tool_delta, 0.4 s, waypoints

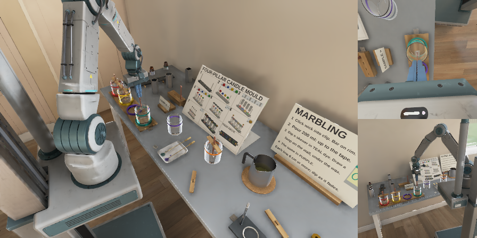R -220 590 889, 0 100 0, -81 0 -58, 1. Base. Camera 784, -2 65 76, 100 2 0

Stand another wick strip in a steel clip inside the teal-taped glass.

R499499565500500500499 B500500500
